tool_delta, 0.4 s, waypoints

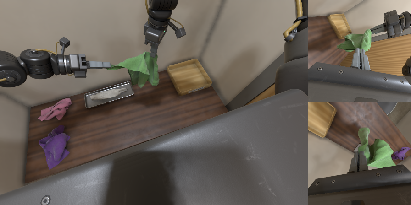R -2 400 435, -13 99 -2, -35 -7 -93, 2. L -183 400 370, 89 35 30, 46 -77 -44, 2. Base. Camera 821, 0 89 46, 100 0 0

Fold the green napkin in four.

R499507524492496522501 L499512485512491533501 B500500500
